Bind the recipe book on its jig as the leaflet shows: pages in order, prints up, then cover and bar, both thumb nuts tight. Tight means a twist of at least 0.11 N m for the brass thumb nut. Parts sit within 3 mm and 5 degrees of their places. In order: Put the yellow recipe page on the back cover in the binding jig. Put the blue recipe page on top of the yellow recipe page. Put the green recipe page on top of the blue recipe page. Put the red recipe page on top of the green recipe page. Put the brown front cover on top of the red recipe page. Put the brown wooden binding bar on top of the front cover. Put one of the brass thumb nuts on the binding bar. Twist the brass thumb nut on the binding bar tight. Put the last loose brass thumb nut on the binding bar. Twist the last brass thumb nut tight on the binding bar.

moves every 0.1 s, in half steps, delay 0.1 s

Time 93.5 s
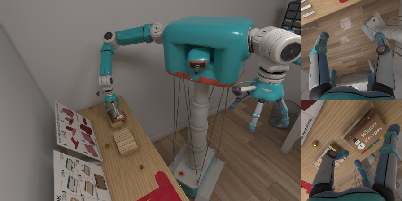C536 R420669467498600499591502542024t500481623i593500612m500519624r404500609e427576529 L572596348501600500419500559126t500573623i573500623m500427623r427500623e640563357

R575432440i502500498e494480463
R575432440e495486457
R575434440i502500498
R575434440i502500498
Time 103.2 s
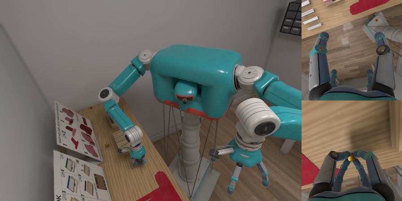C536 R460696387499600499565502576014t500486623i514500623m500514623r487500623e423630448 L552625320501600500419500559126t500573623i573500623m500427623r427500623e619595330

R448444582500488500500
R439456598502486499500
R433466608502486499500
R432472611500486500500
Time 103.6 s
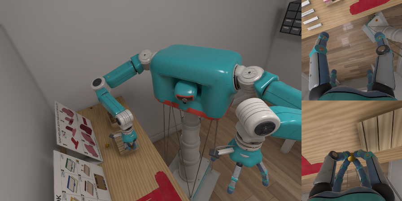C536 R448687407499600499558501582014t500486623i514500623m500514623r487500623e410621469 L552625320501600500419500559126t500573623i573500623m500427623r427500623e619595330

R431478609500486500500
R432484611502486499500
R432488611502486499500
R432490611500486500500
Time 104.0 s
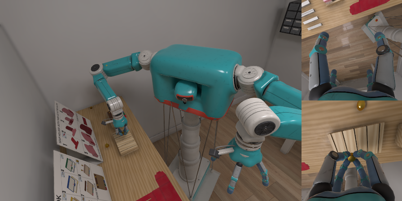C536 R433683431499600498549502587014t500486623i514500623m500514623r487500623e406609496 L552625320501600500419500559126t500573623i573500623m500427623r427500623e619595330

R432492611500486500500
R432494611502486499500
R433498608503484501500
R436498602501484502500
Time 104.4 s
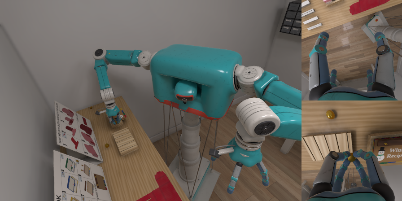C536 R418683455499600499539501592014t500486623i514500623m500514623r487500623e412594518 L552625320501600500419500559126t500573623i573500623m500427623r427500623e619595330

R445498588500486500500
R454498572500488500500
R470500550500490500500
R482500530502492499500
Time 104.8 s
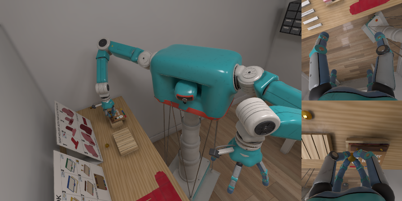C536 R409683471499600499530502595014t500486623i514500623m500514623r487500623e418584527 L552625320501600500419500559126t500573623i573500623m500427623r427500623e619595330

R493498513
hold
R501498502
hold
R501500502
R503512501
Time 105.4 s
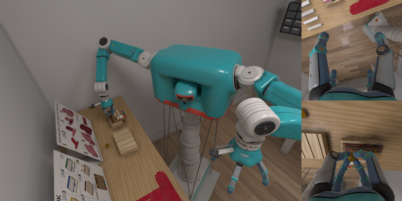C536 R408683472499600499528501596014t500486623i514500623m500514623r487500623e418584528 L552625320501600500419500559126t500573623i573500623m500427623r427500623e619595330

R505526502
R505532502498500501500
R504530500
R503524501
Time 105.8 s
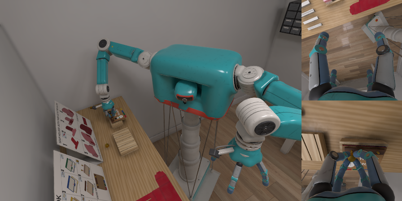C536 R408689472499600499528501596014t500486623i514500623m500514623r487500623e416588527 L552625320501600500419500559126t500573623i573500623m500427623r427500623e619595330

R501516502
R501510502
R503506501
R501502502
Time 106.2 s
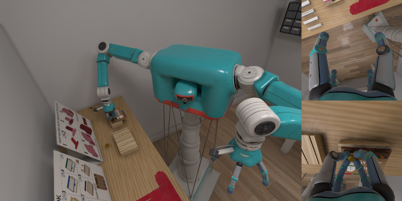C536 R409693472499600499528501596014t500486623i514500623m500514623r487500623e416590526 L552625320501600500419500559126t500573623i573500623m500427623r427500623e619595330

hold
hold
R500498500500550500500
R500498500500600500500
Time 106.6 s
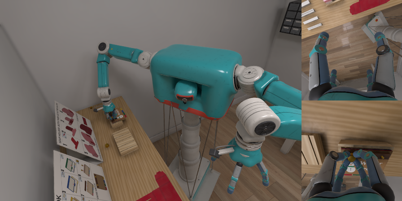C536 R408693472499600499541502591014t500486623i514500623m500514623r487500623e416591526 L552625320501600500419500559126t500573623i573500623m500427623r427500623e619595330

R500498500500618500500
R500500500500620500500
R500500500500620500500
R500498500500620500500
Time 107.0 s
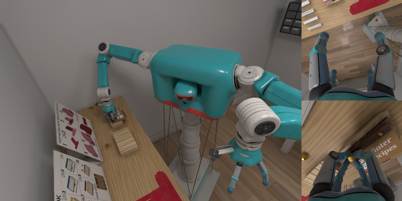C536 R408693472499600499597501526014t500486623i514500623m500514623r487500623e416591526 L552625320500600500419500559126t500573623i573500623m500427623r427500623e619595330

R500498500500622500500e498498496
R500500500500622500500
R500498500500620500500
R500498500500620500500
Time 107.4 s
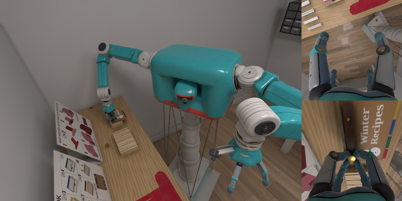C536 R408693472499600499581500441014t500486623i514500623m500514623r487500623e415591526 L552625320500600500419500559126t500573623i573500623m500427623r427500623e619595330

R500500500500620500500
R500498500500622500500
R498498501500622500500
R498498501500620500500
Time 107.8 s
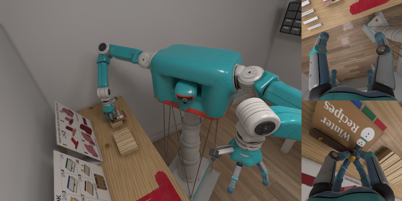C536 R408693472499600499504499400014t500486623i514500623m500514623r487500623e416592526 L552625320501600500419500559126t500573623i573500623m500427623r427500623e619595330

R499498503500620500500
R501498502498620501500
R501498502500622500500
R501498502500622500500
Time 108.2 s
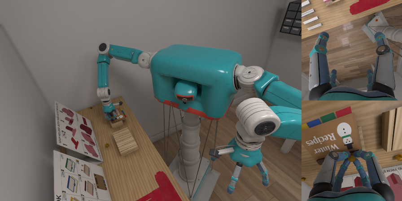C536 R408693472499600499425499434014t500486623i514500623m500514623r487500623e416592527 L552625320501600500419500559126t500573623i573500623m500427623r427500623e619595330

R501498502500620500500e499496498
R501498502500620500500
R501498502500620500500
R501498502500620500500
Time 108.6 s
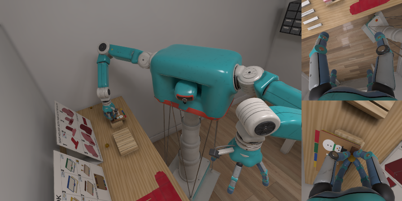C536 R408693472499600499401499516014t500486623i514500623m500514623r487500623e416592527 L552625320501600500419500559126t500573623i573500623m500427623r427500623e619595330

R501498502500622500500
R503498501500622500500t500508496i488500494m500488494r513500494
R503498501500620500500t500503498i496500498m500496498r504500498
R503500501500612500500t500499500i501500500m500501500r499500500
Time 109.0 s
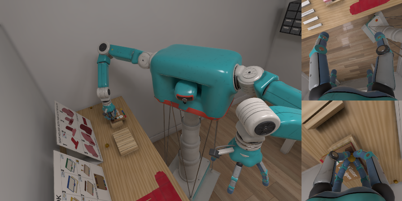C536 R408693472499600499451500587015t500486623i514500623m500514623r486500623e416592527 L552625320501600500419500559126t500573623i573500623m500427623r427500623e619595330

R503500501500572500500t500498500i502500500m500502500r498500500
Rt500497500i503500500m500503500r497500500
R501498502500504500500t500496500i504500500m500504500r496500500
Rt500493500i508500500m500507500r492500500
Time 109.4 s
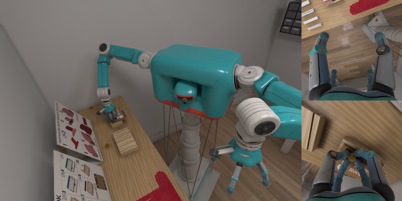C536 R408693472500600499481501598021t500482623i518500623m500517623r483500623e416593527 L552625320501600500419500559126t500573623i573500623m500427623r427500623e619595330

Ri506500500
R500498500
R500498500498492501500
R500498500498450501500
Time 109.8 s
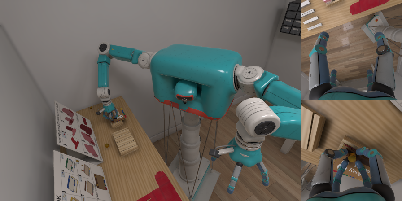C536 R408693472499600499479501598032t500477623i524500623m500523623r477500623e416593527 L552625320501600500419500559126t500573623i573500623m500427623r427500623e619595330

R501498502500404500500m500501500
R500496500500384500500
R500496500500380500500
R500496500500378500500
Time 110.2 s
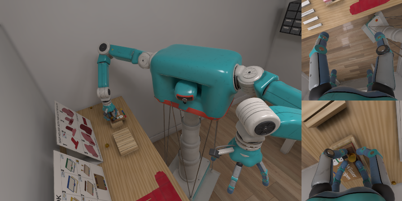C536 R408693472499600499416500555033t500477623i524500623m500524623r477500623e416592527 L552625320501600500419500559126t500573623i573500623m500427623r427500623e619595330

R501498502500378500500
R501498502500380500500
R500498500498380501500e498492496
R500496500498378501500
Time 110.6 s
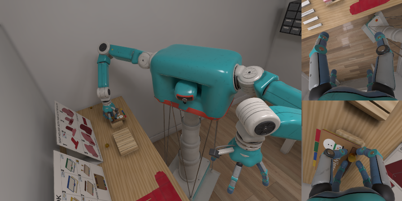C536 R408693472499600499405499469033t500477623i524500623m500524623r477500623e416592527 L552625320501600500419500559126t500573623i573500623m500427623r427500623e619595330

R500496500500378500500
R501498502500378500500
R501498502500378500500i498500500m500499500r502500500
R500498500500378500500i499500500r501500500
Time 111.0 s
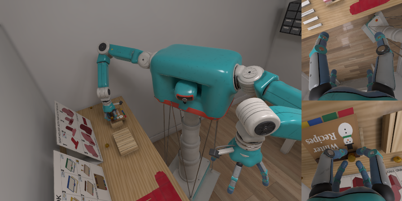C536 R408693472499600499466499406033t500477623i524500623m500524623r477500623e416591526 L552625320501600500419500559126t500573623i573500623m500427623r427500623e619595330

R500498500500378500500r500500499
R500498500498380501500r499500500
R501496502498380501500
R501496502501378502500
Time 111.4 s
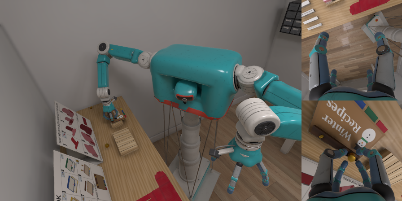C536 R408693472499600498552499415033t500477623i523500623m500523623r477500623e416591526 L552625320501600500419500559126t500573623i573500623m500427623r427500623e619595330

R501498502501378502500
R503498501500378500500
R500498500500378500500
R500498500500380500500
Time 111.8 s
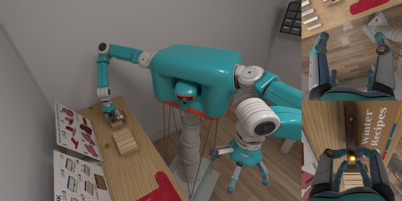C536 R408693472499600499599501488033t500477623i523500623m500523623r477500623e416591526 L552625320501600500419500559126t500573623i573500623m500427623r427500623e619595330

R501498502500380500500t500504500i496500500m500496500r504500500
R501496502500378500500i495500500m500495500r505500500
R500496500498378501500t500504500i495500500r505500500
R500498500498378501500t500504500i495500500m500495500r506500500
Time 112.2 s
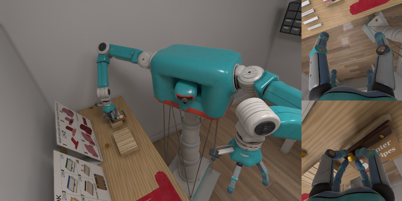C536 R408693472499600499571501570025t500481623i519500623m500519623r480500623e416591526 L552625320501600500419500559126t500573623i573500623m500427623r427500623e619595330

R501498502500386500500t500504500i495500500m500495500r505500500
R501498502500428500500t500504500i495500500m500495500r506500500e498492496
R500498500500474500500t500504500i494500500m500495500r506500500
Rt500499500i499500500m500495500r506500500
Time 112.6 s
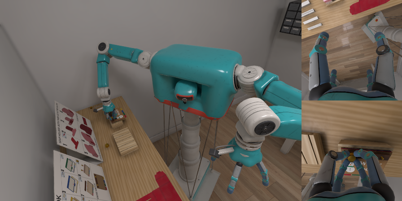C536 R408693472499600499524501597017t500484623i515500624m500515624r485500624e415590525 L552625320501600500419500559126t500573623i573500623m500427623r427500623e619595330

Rt500503499i494500497m500495497r506500497
R501498502500508500500t500507496i488500493m500489493r511500493
R500498500500550500500t500512494i482500489m500484490r516500489
R500496500500596500500r517500490
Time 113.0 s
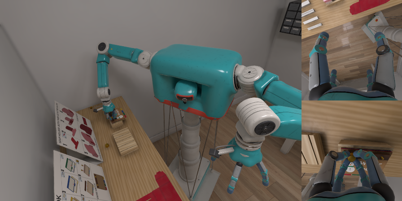C536 R408693472499600499539501592014t500486622i514500623m500513622r487500623e415590525 L552625320501600500419500559126t500573623i573500623m500427623r427500623e619595330

R500498500500618500500i484500491
R500498500500620500500t500509495r516500491
R500498500500620500500
R501498502500622500500
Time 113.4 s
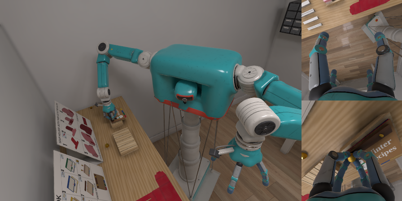C536 R408693472499600499596501529013t500486622i513500623m500513622r487500623e415591526 L552625320501600500419500559126t500573623i573500623m500427623r427500623e619595330

R501498502500622500500
R500498500500622500500
R500498500500622500500
R500496500500622500500
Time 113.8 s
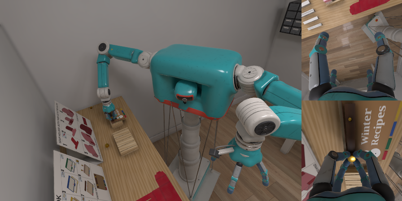C536 R408693472499600499582500443013t500486622i514500623m500513622r487500623e416592526 L552625320501600500419500559126t500573623i573500623m500427623r427500623e619595330

R501496502500622500500
R501498502500622500500
R501498502499620498500
R501498502499620498500e499494498
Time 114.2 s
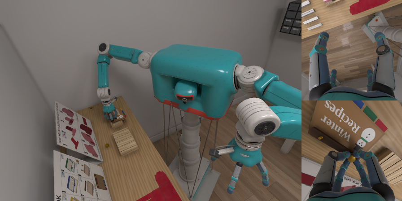C536 R408693472499600499507499400013t500486622i513500623m500513622r487500623e416592527 L552625320501600500419500559126t500573623i573500623m500427623r427500623e619595330

R501496502500622500500
R500496500500622500500
R501498502502622499500
R501498502500622500500
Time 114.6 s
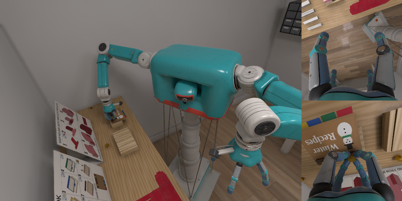C536 R408693472499600499426499433013t500486622i514500623m500513622r487500623e416592526 L552625320501600500419500559126t500573623i573500623m500427623r427500623e619595330

R501498502500622500500
R501496502500622500500
R503496501500622500500
R503498501500622500500
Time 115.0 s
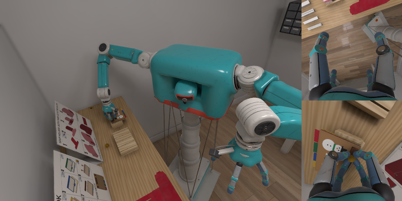C536 R408693472499600499401499516013t500486622i513500623m500513622r487500623e416592527 L552625320501600500419500559126t500573623i573500623m500427623r427500623e619595330

R503498501500620500500
R502498499500620500500t500507496i488500494m500489494r512500493
R502496499500622500500t500502499i496500498m500496498r504500498
R501496502500614500500t500499500i501500500m500501500r499500500
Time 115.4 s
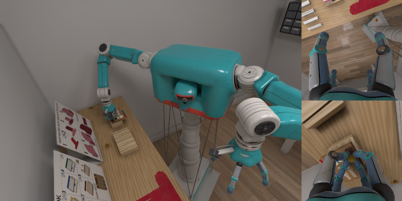C536 R408693472499600499451500587014t500486622i514500623m500513622r486500623e416593527 L552625320501600500419500559126t500573623i573500623m500427623r427500623e619595330

R501498502500572500500t500498500i502500500m500502500r498500500
Rt500497500i503500500m500503500r497500500
R500498500498504501500t500496500i504500500m500504500r496500500
Rt500493500i508500500m500508500r492500500
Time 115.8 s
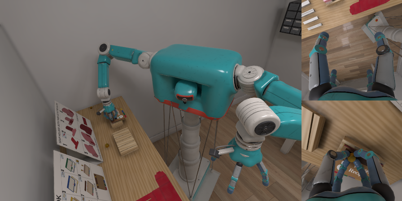C536 R408693472499600499481501598021t500482622i517500623m500516623r483500623e416593528 L552625320501600500419500559126t500573623i573500623m500427623r427500623e619595330

R501496502500500500500
hold
R501498502500492500500i502500500
R500498500500450500500
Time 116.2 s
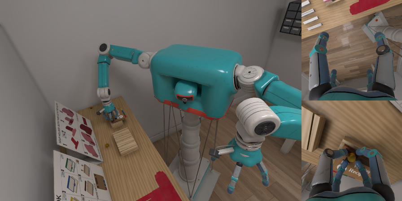C536 R408693472499600499479501598033t500477622i524500623m500523623r477500623e416593528 L552625320501600500419500559126t500573623i573500623m500427623r427500623e619595330

R501498502500404500500t500500501e498494496
R501496502500384500500
R500496500500380500500
R500498500500378500500
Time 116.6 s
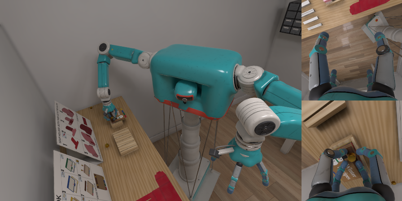C536 R408693472499600499416500555033t500477623i524500623m500523623r477500623e416592527 L552625320501600500419500559126t500573623i573500623m500427623r427500623e619595330

R500498500498378501500
R500496500498380501500
R501496502500378500500
R501498502500378500500
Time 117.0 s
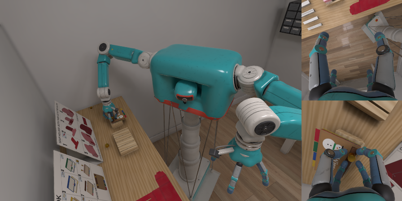C536 R408693472499600499405499468033t500477623i524500623m500523623r477500623e416592527 L552625320501600500419500559126t500573623i573500623m500427623r427500623e619595330

R500498500500378500500
R500498500500378500500
R501498502500380500500
R501498502500380500500
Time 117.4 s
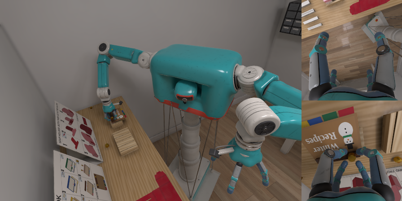C536 R408693472500600499466499406033t500477623i524500623m500523623r477500623e416592527 L552625320501600500419500559126t500573623i573500623m500427623r427500623e619595330

R500496500498378501500
R502496499498378501500
R501498502500378500500e498494496
R501498502501378502500
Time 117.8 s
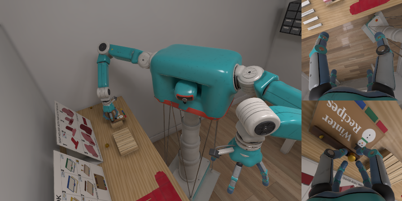C536 R408693472500600499552499415033t500477623i524500623m500523623r477500623e416591526 L552625320501600500419500559126t500573623i573500623m500427623r427500623e619595330

R500496500501380502500
R501498502500380500500
R501498502500378500500
R501498502500378500500
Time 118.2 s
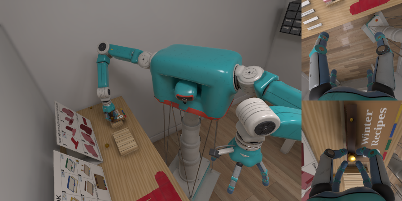C536 R408693472499600499599501488033t500477623i524500623m500523623r477500623e416591526 L552625320501600500419500559126t500573623i573500623m500427623r427500623e619595330

R500498500500378500500t500505500i496500500m500497501r504500500
R500498500500378500500t500506500i495500500m500496501r505500500
R500496500500380500500t500506500m500496500r505500500
R501496502498380501500t500506500i495500500m500494500r505500500
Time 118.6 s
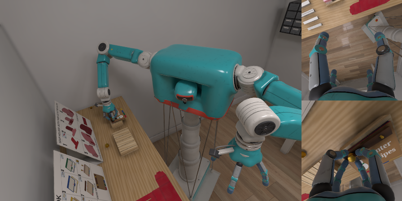C536 R408693472499600499571501570025t500482623i520500623m500520624r480500623e415591526 L552625320501600500419500559126t500573623i573500623m500427623r427500623e619595330

R501498502498386501500t500506500i495500500m500494500r505500500
R501498502500428500500t500506500i495500500m500494500r505500500
R500498500500474500500t500500499i495500500m500494500r505500500
R501498502500496500500t500499499i495500500m500499499r501500500
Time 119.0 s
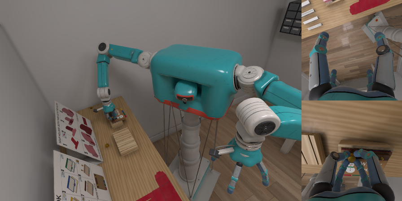C536 R408693472499600499525501597017t500486624i515500623m500516624r484500624e416591526 L552625320501600500419500559126t500573623i573500623m500427623r427500623e619595330

R501498502i497500500r500500499
R500498500500508500500t500507498i494500497m500491496r508500496
R500498500500550500500t500512496i488500493m500485493r515500493
R501498502500594500500m500485493
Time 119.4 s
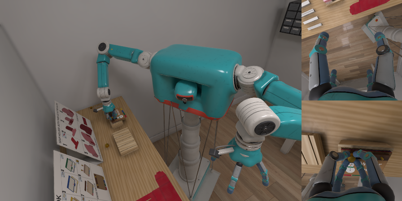C536 R408693472499600499539501592014t500487623i513500623m500515624r485500623e416591526 L552625320501600500419500559126t500573623i573500623m500427623r427500623e619595330

R501498502500616500500
R501498502500622500500t500509495i488500493m500485492r514500493e499498498
R500498500500622500500
R500498500500622500500t500510494i487500492m500483491r515500492
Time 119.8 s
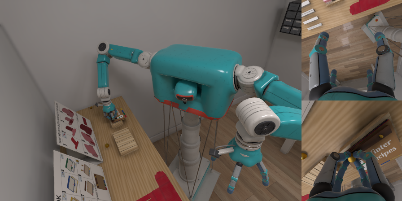C536 R408693472499600499596501529013t500488623i513500623m500515623r485500623e415591526 L552625320501600500419500559126t500573623i573500623m500427623r427500623e619595330

R501498502500622500500t500509495i488500494m500485493r513500493
R501498502500622500500t500510494i487500493m500484491r515500492
R503498501500622500500t500512494i486500492m500482490r516500491
R502498499500620500500i485501492m500481490r517501491
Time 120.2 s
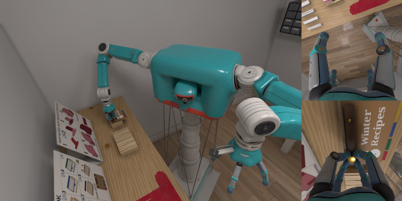C536 R408693472499600499582500443013t500488623i513500623m500514623r486500623e416591526 L552625320501600500419500559126t500573623i573500623m500427623r427500623e619595330

R500498500500620500500
R500498500500622500500t500512493i485501492r517501491
R500498500500622500500
R500498500499622498500e499496498
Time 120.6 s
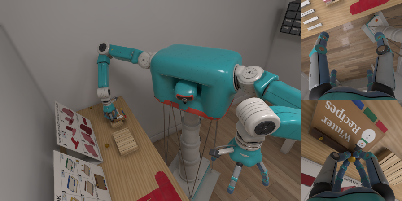C536 R408693472499600499507499400013t500488623i513500623m500514623r486500623e416592527 L552625320501600500419500559126t500573623i573500623m500427623r427500623e619595330

R500498500499622498500
R500498500500622500500
R501498502500622500500
R501498502500622500500
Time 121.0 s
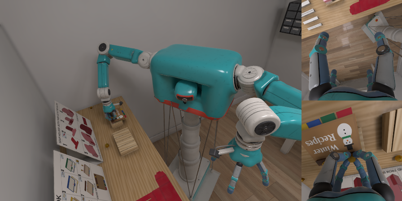C536 R408693472499600499426499433013t500488623i513500623m500514623r486500623e416592526 L552625320501600500419500559126t500573623i573500623m500427623r427500623e619595330

R501498502500622500500
R500498500500620500500
R500498500500620500500
R501498502500622500500t500513493i486501492m501482490r517501491
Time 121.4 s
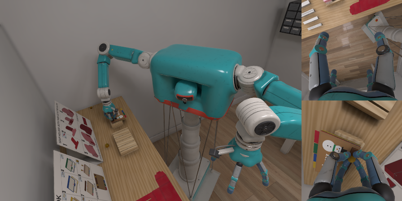C536 R408693472499600499401499516013t500488623i513500623m500514623r486500623e416593527 L552625320501600500419500559126t500573623i573500623m500427623r427500623e619595330

R501498502500622500500i486501492m501482490r517501491
R501498502499622498500t500510495i489501495m501486493r513501494
R501498502499622498500t500503498i496500498m500495498r504500498
R501498502500614500500t500499500i501500500m500501500r499500500e499498498
